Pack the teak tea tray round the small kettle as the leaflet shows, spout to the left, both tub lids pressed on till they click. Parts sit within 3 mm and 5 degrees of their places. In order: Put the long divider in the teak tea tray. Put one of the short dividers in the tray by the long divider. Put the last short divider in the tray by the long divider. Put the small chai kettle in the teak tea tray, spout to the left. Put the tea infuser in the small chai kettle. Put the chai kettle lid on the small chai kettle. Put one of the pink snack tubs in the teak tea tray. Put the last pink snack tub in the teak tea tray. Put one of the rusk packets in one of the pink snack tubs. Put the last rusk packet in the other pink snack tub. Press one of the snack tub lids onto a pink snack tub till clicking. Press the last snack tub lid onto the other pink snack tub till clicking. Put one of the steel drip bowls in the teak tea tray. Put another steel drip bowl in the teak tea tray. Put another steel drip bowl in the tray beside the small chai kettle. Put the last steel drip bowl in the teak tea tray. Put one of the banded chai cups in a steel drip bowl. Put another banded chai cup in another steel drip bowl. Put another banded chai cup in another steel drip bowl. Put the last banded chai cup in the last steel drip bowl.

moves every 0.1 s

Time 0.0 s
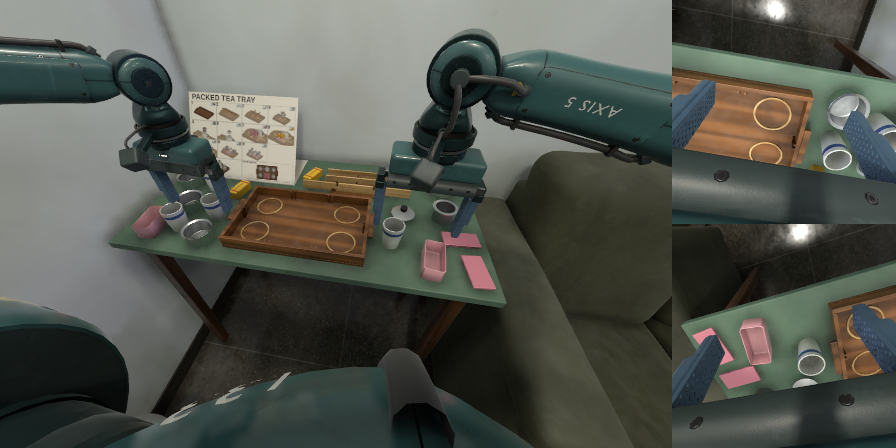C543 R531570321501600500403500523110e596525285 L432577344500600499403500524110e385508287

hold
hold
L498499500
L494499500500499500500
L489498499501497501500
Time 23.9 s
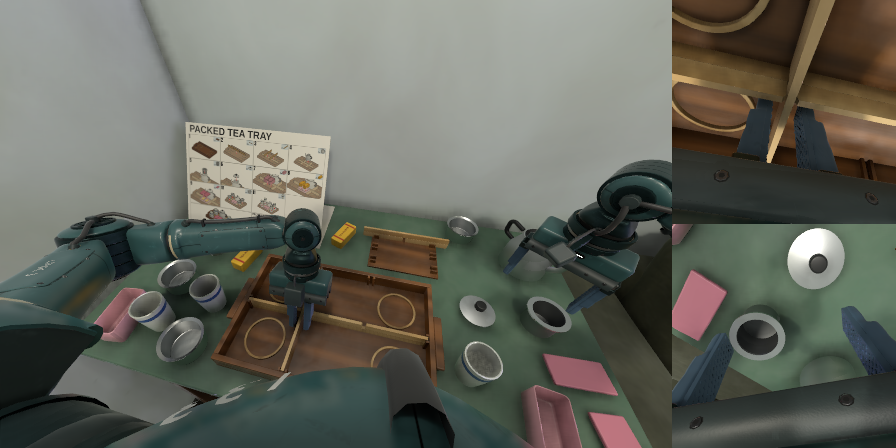C543 R589599312500600500439500579089e628541248 L480626305491594466597500476023e411571311

R465510552500524500460 L500487500
R465510553500524500460 L497476500500498500500
R466510553500524500461 L483468501502491499500
R466511553501525500500 L466467501504482499540
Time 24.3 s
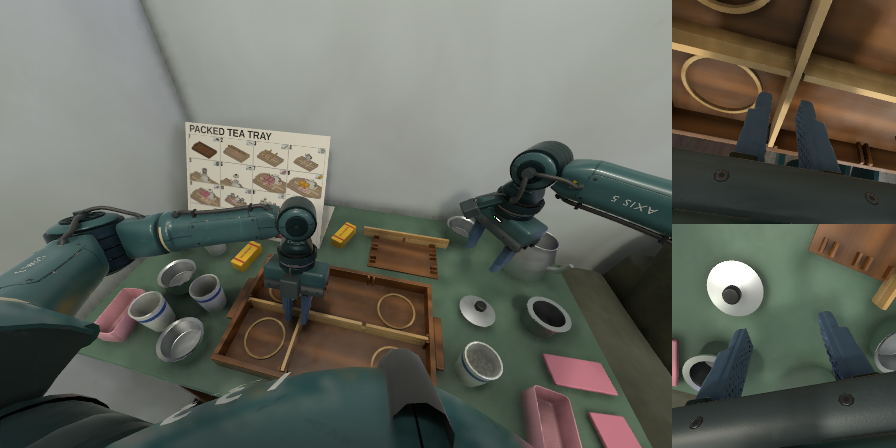C543 R575604334501600499469501595053e614544271 L478618305493594467598500481022e407567310

R465510553501525500500 L450476503505473500540
R466510553501524500500 L441487504506469501540
R467510552501523500500 L436493504506467501540
R470510548501522500500 L434493504507466502540
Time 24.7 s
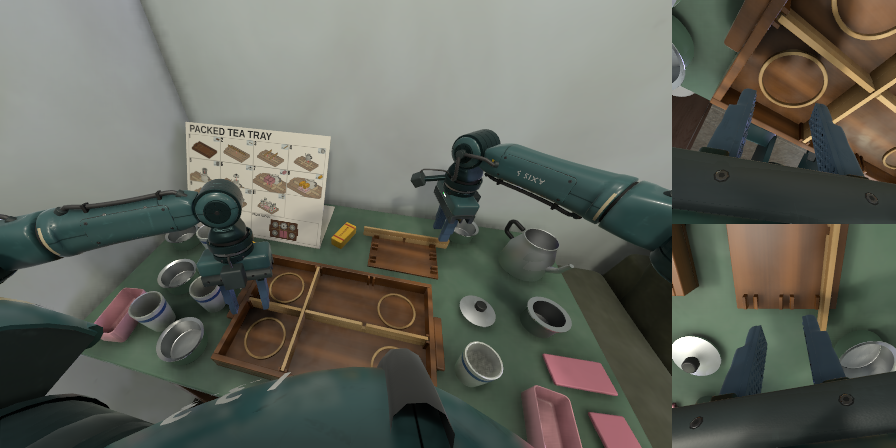C543 R561608356500600499504501600032e593547289 L455611307506597475597500523052e382555292

R476508537501517500500 L434493504506466503540
R484505526501512500500 L434494505506466504540
R493502514501506500500 L433497505506466505540
L432499505505466505500e490462446
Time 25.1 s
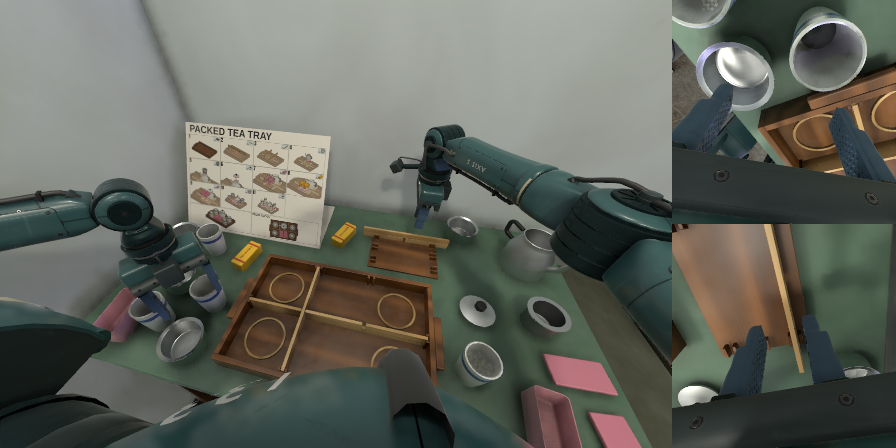C543 R554610367500600499522501597032e574548296 L428609309510599488575500567088e369536265

L432500504504466506500e496470454
L432501504504466506500e500475461
L434503503503468507500e502481472
L439506503502470506500e502488481
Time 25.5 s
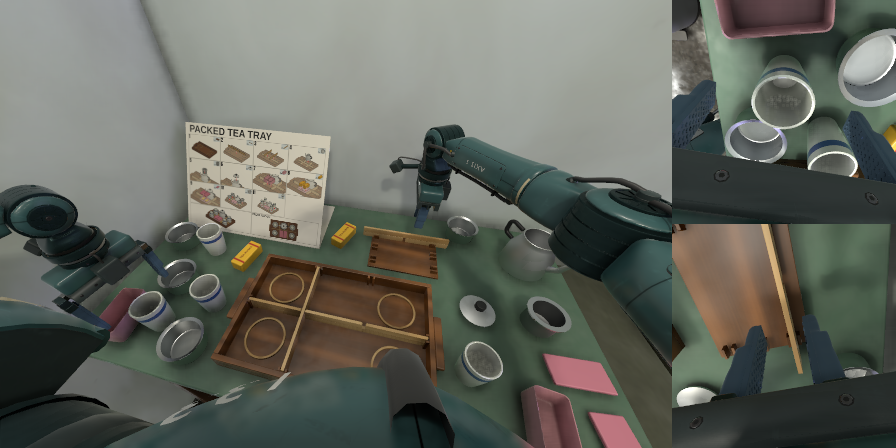C543 R554610368500600500522500598032e574548296 L399609311505600497535501594110e368525249

L453509502501477505500
L468510501500484504500
L484507501500492502500
hold
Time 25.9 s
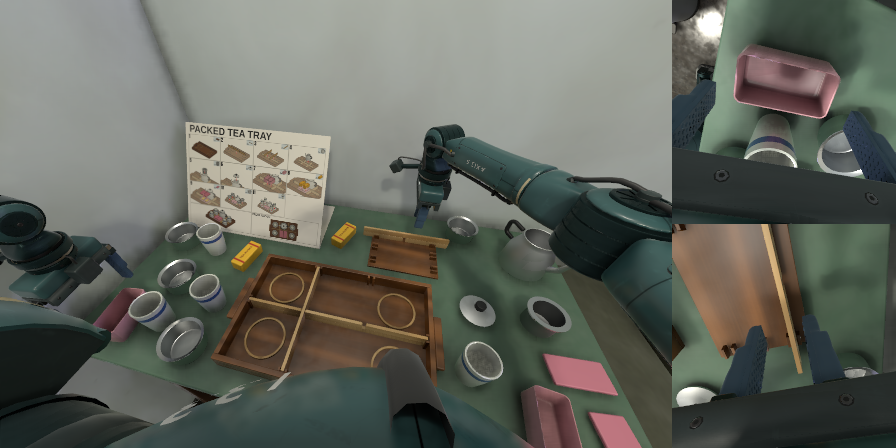C543 R554610368500600500522500598032e574548296 L385613311500600499510501600110e369524246

hold
L501500500
hold
hold
